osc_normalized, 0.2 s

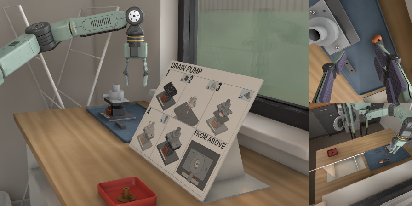R 806 -41 154, 0 0 -100, 76 -65 0, 55. Base. Camera -21 -1272 403, 58 78 -22, 80 -60 0

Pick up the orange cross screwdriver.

[0.057, -0.130, -0.041, -0.001, 0.002, 0.395, 0.08, 0.000, 0.000, 0.000]
